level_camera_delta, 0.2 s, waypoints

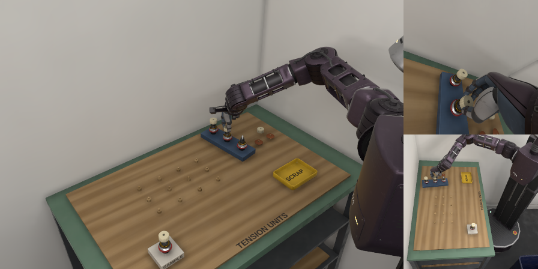R 76 748 1089, 0 100 1, -10 -1 99, 15, tips 11 23 104, 23 49 105, 4 52 105, -9 36 47, -18 36 43. Base. Camera 837, -1 58 81, 100 2 0

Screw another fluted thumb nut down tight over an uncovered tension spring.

R499500498500500500485t510528488i494484493m500484492r500500500l500500500 B500500500
